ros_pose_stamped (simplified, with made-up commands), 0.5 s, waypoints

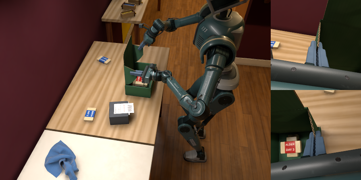R 501 -21 206, 56 6 -82, 11 -99 0, 2. L 507 221 193, 99 -13 -8, -13 -99 0, 2. Base. Camera 273 1329 1147, 14 -70 -70, -98 -17 -2
right_pose: {position: {x: 0.5006, y: -0.0214, z: 0.2064}, orientation: {x: -0.953, y: -0.051, z: -0.297, w: 0.016}}
right_gripper: {position: 0.0020}
left_pose: {position: {x: 0.5073, y: 0.2206, z: 0.1935}, orientation: {x: 0.733, y: -0.047, z: 0.677, w: 0.044}}
left_gripper: {position: 0.0021}
base: {forward: 0.0000, left: 0.0000, turn_left: 0.000}

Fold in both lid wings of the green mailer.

right_pose: {position: {x: 0.4779, y: -0.0091, z: 0.1939}, orientation: {x: -0.951, y: 0.068, z: -0.301, w: -0.021}}
right_gripper: {position: 0.0000}
left_pose: {position: {x: 0.4867, y: 0.2101, z: 0.1791}, orientation: {x: 0.730, y: 0.040, z: 0.681, w: -0.041}}
left_gripper: {position: 0.0003}
base: {forward: 0.0001, left: 0.0001, turn_left: 0.000}
